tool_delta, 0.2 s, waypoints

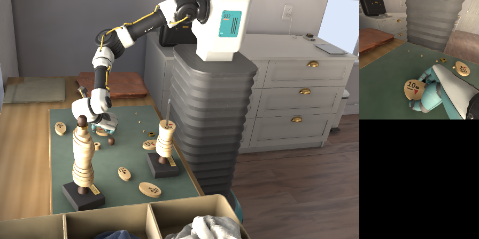R -226 795 1332, -21 86 45, 90 -1 43, 36, tips 15 9 124, 15 77 125, 6 43 68, -9 40 60, -21 39 55. Base. Camera 822, 5 47 88, 99 -11 0

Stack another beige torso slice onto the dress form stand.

R500500500500500500485t501529496i503474494m500500496r500500498l500501497 B500500500
